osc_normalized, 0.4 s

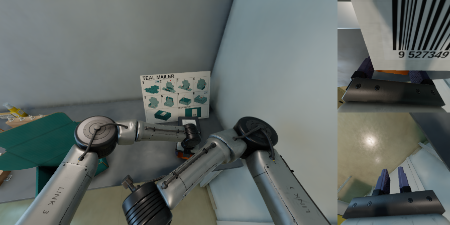R 250 40 898, 0 0 -100, 86 -50 0, 22. L 491 -89 773, -1 1 -100, -20 -98 0, 79. Head 0 47. Camera 240 0 1355, 68 0 -73, 0 -100 0

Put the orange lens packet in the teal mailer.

[0.000, 0.000, 0.000, 0.000, 0.000, 0.000, 0.52, 0.000, 0.000, 0.124, -0.001, 0.001, -0.020, -0.64, 0.000, 0.000]
